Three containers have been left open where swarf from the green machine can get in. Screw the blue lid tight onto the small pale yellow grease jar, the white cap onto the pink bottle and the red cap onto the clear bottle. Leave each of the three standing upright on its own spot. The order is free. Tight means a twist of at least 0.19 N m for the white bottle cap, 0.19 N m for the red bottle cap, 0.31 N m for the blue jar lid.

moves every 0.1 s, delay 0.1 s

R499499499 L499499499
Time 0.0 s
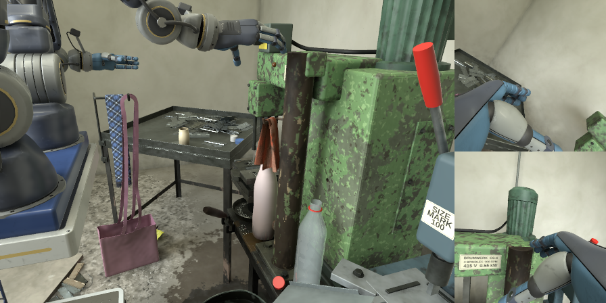C521 R516508418550557565586457471081t513490603i518589604m503590605r489590602e421435370 L418520514598503482482490402080t513510603i518411604m503411605r489410602e374444466

Lm500501500
Li498500500m500516499r500509501
Li496500500m500537488r500536496
Li496500500m501546468r502553473
Li497500500m502534463r502543457
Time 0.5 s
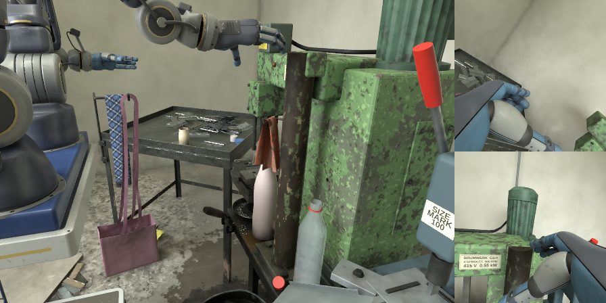C521 R516508418550557565586457471081t513490603i518589604m503590605r489590602e421435370 L418520514598503482482490402068t513510603i514411604m504448592r489448596e374444466

R499499500 Lr502519463
hold
Lm500501494r500501494
Lt500499500i500501500r500500496
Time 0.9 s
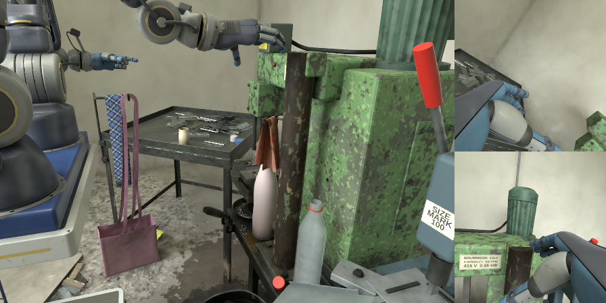C521 R516508418550557565586457471081t513490603i518589604m503590605r489590602e421435370 L418520514598503482482490402060t513511603i513411604m505463565r491467559e374444466

R498500501498499499500 L502499502498500503500t500488501i500511501
R497501503495499498500 L506498505495501509500t500485501i500515501r500499498
R495502507491498498500 L510496508493501515500t500486501i500515501
R493503510486496497500 L513494512490499521500t500494500i500502500
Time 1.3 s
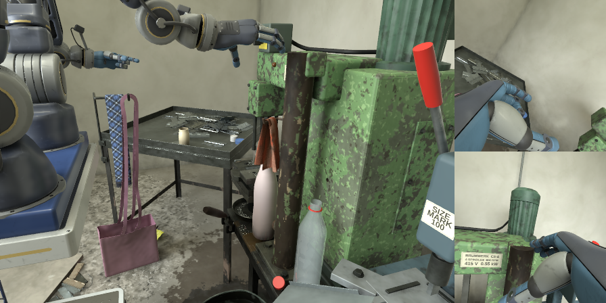C521 R515509419551560562585455474081t513490603i518589604m503590605r489590602e421435370 L420520515597511480482483403042t513498605i513424605m505463563r491466556e377442463

R492504511484496496500 L514492514489498524500t500490500i500510500m500500499r500500499
R493504512484496495500 L515492514489498524500t500495500i500504500
R494504513485495496500 L516494514489498522500t500489499i500511499m500500499r500500499
R495505512485495496500 L516496513491498521500t500500499i500501500m501500500r501500500
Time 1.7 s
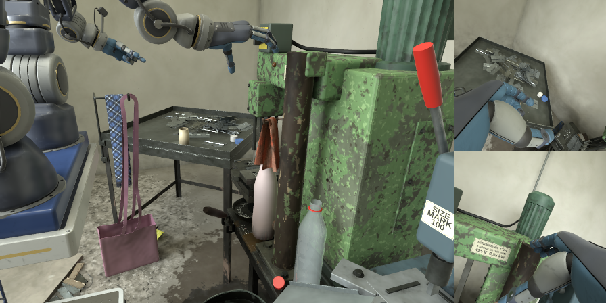C521 R512512425551571549583445494081t513490603i518589604m503590605r489590602e420435371 L427518522587543477495461408027t513488605i513434605m505463562r491466555e387436447

R495505511486495496500 L515497513493498520500t500502500i500498500m500500501r500500501
R495505511486495497500 L515498512494498518500
R496505511486495497500 L515500511495498517500
R496506511486495496500 L515503511496498516500
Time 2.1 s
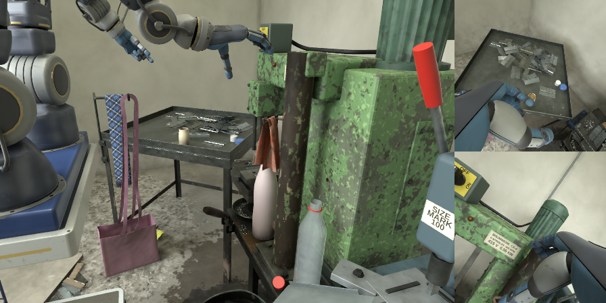C521 R511515429551578536580442512081t513490603i518589604m503590605r489590602e422436373 L433518527573564475510454412029t513490604i513432605m505463563r491466556e390436446

R497507512485494496500 L517505511497498515500
R497509513484492496500 L519507512498498515500
R498511515482490495500 L521511514501498516500
R498513517480488495500 L523515515503497516500
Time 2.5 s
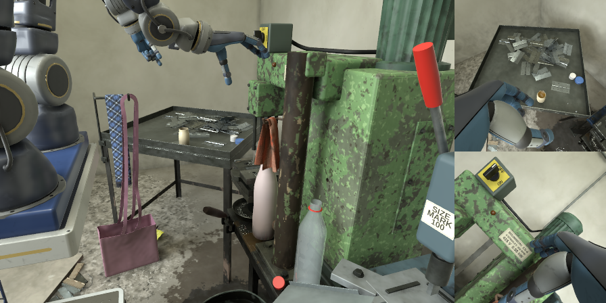C521 R510518434553581525575442532081t513490603i518589604m503590605r489590602e424436376 L440521532559577474521455413030t513490604i513432605m505463563r491466556e394437451

R499515518479487495500 L525518515505497514500
R500516518478485494500 L526520515506498512500
R501518517479484494500 L526523516508498510500
R501519517480483495500 L526525516509499508500
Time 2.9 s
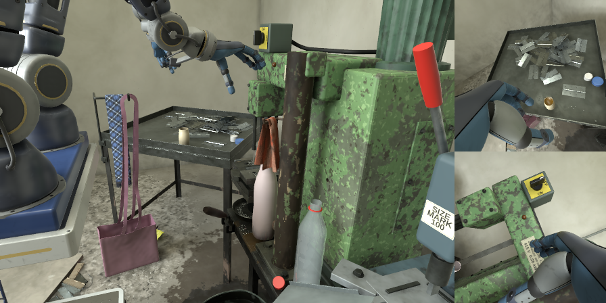C521 R510526442556582509560452564081t513490603i518589604m503590605r489590602e428438382 L451530539543589482532467411030t513490604i513432605m505463563r491466556e404441459

R501521516481482494500 L526527516509501505500
R502523516482481494500 L525528517510502503500
R503525515483480494500 L524530517510503501500
R503527514484480493500 L525531517511505499500
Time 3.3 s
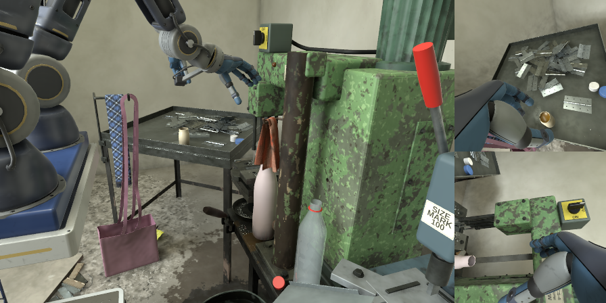C521 R512537449562578502531473591081t513490603i518589604m503590605r489590602e438443390 L464545548536593496531484406030t513490604i513432605m505463563r491466556e423450466

R504530513486479492500 L524533517512505497500
R504533512488477492500 L525536516514506497500
R504536509491476491500 L525537516514508496500
R504539506495476489500 L525537518512510494500
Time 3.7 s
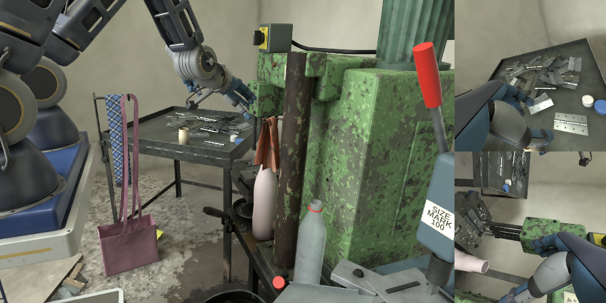C521 R514551455570571510497489599081t513490603i518589604m503590605r489590602e451451396 L476560556541591509521501402030t513490604i513432605m505463563r491466556e443464469

R502546502498477487500 L525539522510514492500e528546523
R501552499500479484500 L525542525508518491500e513549536
R499555497502485481500 L523542526504521490500e495548548
R497553495504492480500 L521538527501522490500
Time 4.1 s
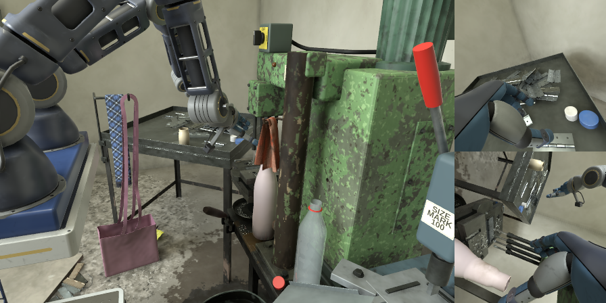C521 R515570456577556530467494594081t513490603i518589604m503590605r489590602e464463401 L486576565552585509501510401030t513490604i513432605m505463563r491466556e450479478

R497547494505497481500 L518531524498521492500
R498539495504501484500 L514525519497519495500
R498531497503503486500 L511517518497516496500
R498526498503504488500 L511512521497514496500
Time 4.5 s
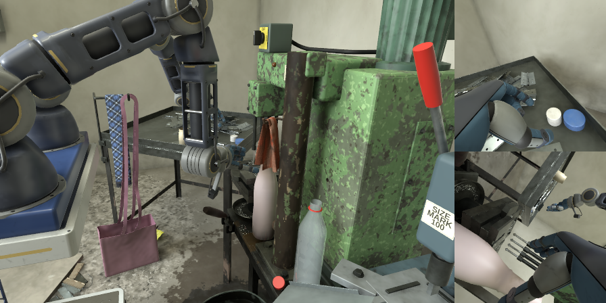C521 R515589454588533535464498593081t513490603i518589604m503590605r489590602e477488412 L494590573560579489472508404030t513490604i513432605m505463563r491466556e440497498

R498522498503504491500 L509508519496512497500
R498517498502504493500 L506507514495509499500
R499511498501503495500 L504505509496507501500
R499507499501502496500 L503505504497505501500
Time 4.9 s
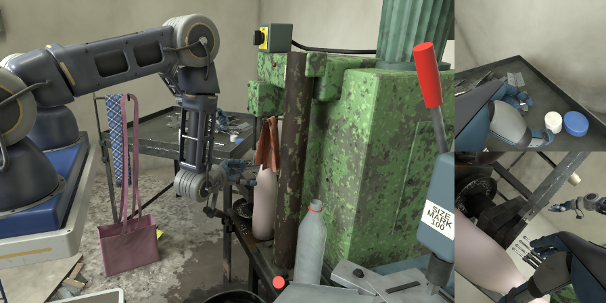C521 R514598453593519530469500595081t513490603i518589604m503590605r489590602e480505417 L498594581558577473456502410030t513490604i513432605m505463563r491466556e434517507

R499504499 L502502501498503501500
R499501499500501499500
L500498499
hold
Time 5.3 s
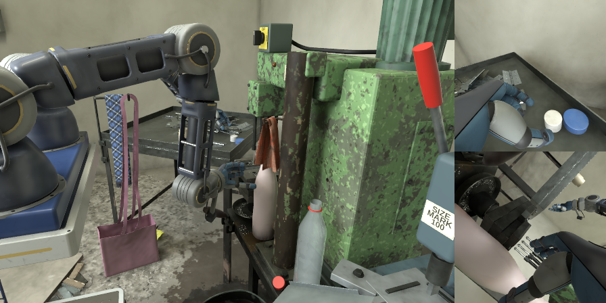C521 R514599453594517529470500596081t513490603i518589604m503590605r489590602e480507418 L498595581557577470453500412030t513490604i513432605m505463563r491466556e434520507

hold
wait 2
R499498499 L499497498
hold
hold
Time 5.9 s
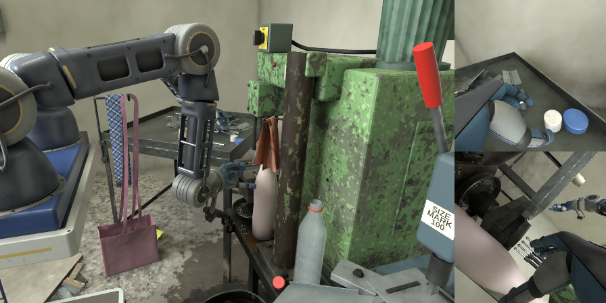C521 R514599453594517529470500596081t513490603i518589604m503590605r489590602e480507418 L498595580557577470453500412030t513490604i513432605m505463563r491466556e434519507

hold
R508499502 L504502499
R517499505 L509507499
R525500508 L514512498
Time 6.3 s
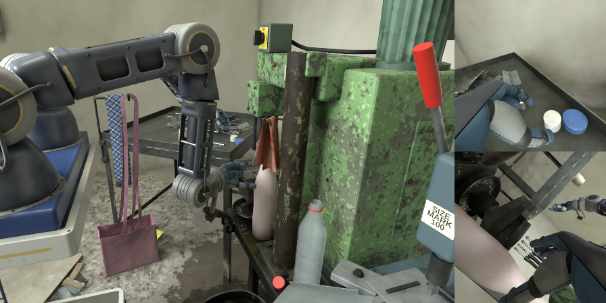C521 R515599454594517529470500595081t513490603i518589604m503590605r489590602e480507418 L499595580557577470453500412030t513490604i513432605m505463563r491466556e434520507

R530500509 L516516498
R529499509 L513517498
R525499508 L509516498
R519499506 L505512498
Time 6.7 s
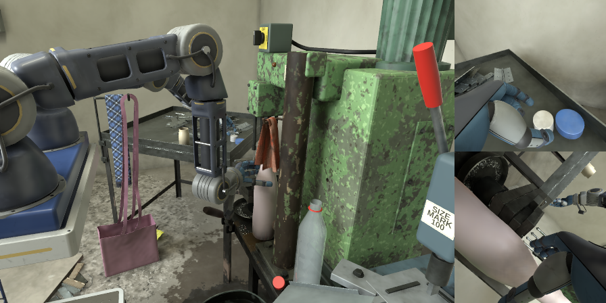C521 R527599458594517529470500595081t513490603i518589604m503590605r489590602e481508416 L505602580557577470453500412030t513490604i513432605m505463563r491466556e436531506

R513499503 L503509497
R507498501
hold
L499498500
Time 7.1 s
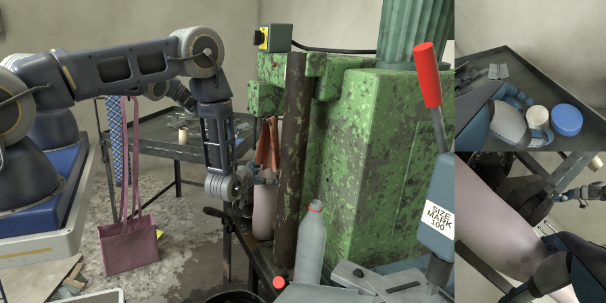C521 R534599459594517529470500596081t513490603i518589604m503590605r489590602e482509415 L507607579557577470453500412030t513490604i513432605m505463563r491466556e436537505

hold
hold
R500499500t500505501i500495501m500495500r500495500 Lt500494500i500505500
R501499501
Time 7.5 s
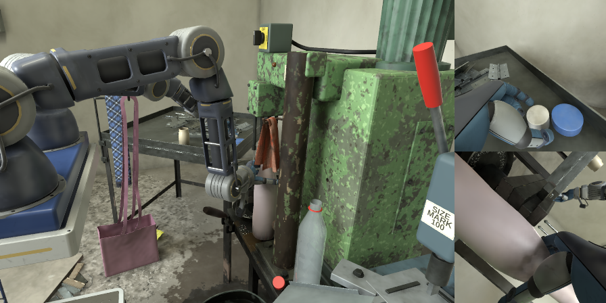C521 R534599460594517529470500595081t513491604i518587605m503588605r489589602e482509415 L507607579557577470453500412028t513489605i513433605m505463563r491466556e435537505

R501499500t500505501i500494501m500495500r500495500 Li500505500
Rt500506500i500495500m500495500r500495500 Lt500496500i500505500
Ri500495500m500495500r500495500 Lt500496500i500505500
Rt500505500i500496500m500495500r500495500 Lt500496500i500505500
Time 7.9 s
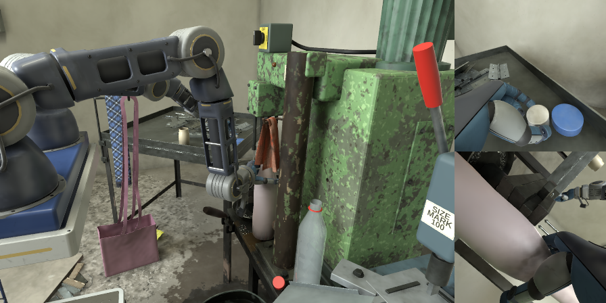C521 R534599460594517529470500595069t513499604i518580605m503581605r490581602e482509415 L507607579557577470453500412019t513483605i513439605m505463563r491466556e435537505

Rt500505500i500496500m500495500r500495500 Lt500499500i500501500
Rt500506500i500496500m500495500r500495500 Lt501488497i501512497m500500498r500500498
Rt500505500i500496500m500495500r500495500 Lt502478493i503522493m500500497
Rt500505500i500496500m500495500r500495500 Lt503473491i504527490r500500497
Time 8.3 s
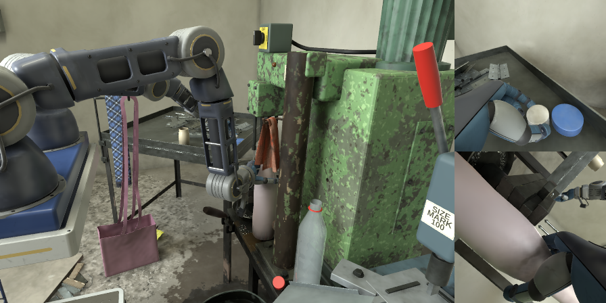C521 R534599460594517529470500595058t513505604i518575605m503575605r490575602e482509415 L507607579557577470453500412016t513481604i513440605m505463561r491466554e435537505

Rt500505500i500496500m500495500r500495500 Lt502474491m500500497
Rt500505500i500496500m500495500r500495500 Lt502474491i500528489r500500498
Rt500504500i500496500m500495500r500495500 Lt506474491m500500497r500500498
Rt500504500i500495500m500495500r500495500 Lt509474491i493527488r500500498
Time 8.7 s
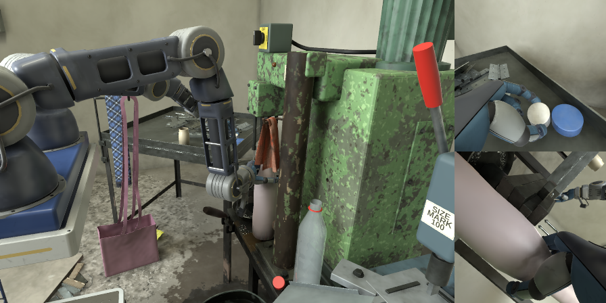C521 R534599460594517529470500595047t513510604i517570605m504569605r490569602e482509415 L507606579557577470453500412013t508479604i524443605m505463558r491466552e435537505

Rt500504500i500495500m500495500r500495500
Rt500504500i500501500m500495500r500495500 Lt511474491m500500498r500500498
Rt499500500m500495500r500495500
Rt500498500m500495500r500495500 L499491500i499527489m500500498r500499498
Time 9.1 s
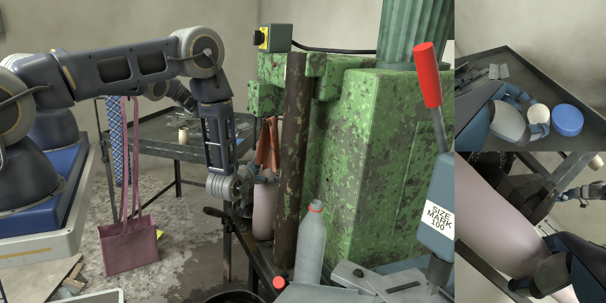C521 R534599460594517529470500595040t513513604i517569605m504563605r490563602e482509415 L507607579557577470453500412016t515481604i518442605m505463555r491466550e435537505

Rt500498500m500495500r500495500 L497478501
Rm500495500r500495500 L495468495i502526490m500499498r500499498
Rm500495500r500495500 L494466483
Rm500495500r500495500 L495468469t498472490i505525491r500499499
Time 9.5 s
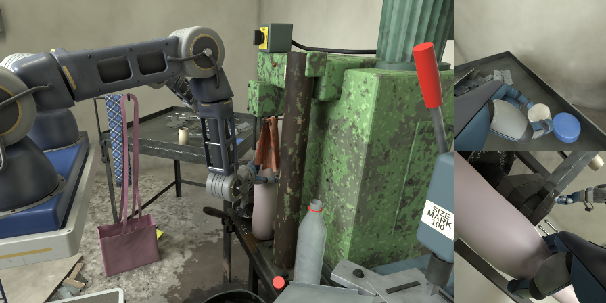C521 R534599460594517529470500596039t512511604i517570605m504557605r490557602e482509415 L505596577557576470453500412016t520481604i512442605m505463553r491465547e438520505

Rm500495500r500495500 L495473458499501500500
Rt500505500i500498500m500499500r500502500 L496478448497502500500t497473490i501527489
Rt501514498i500493499m500497498 L497482443497502501500t502473490i493528487
Rt501514498r500504500 L497485441497502501500t508474490
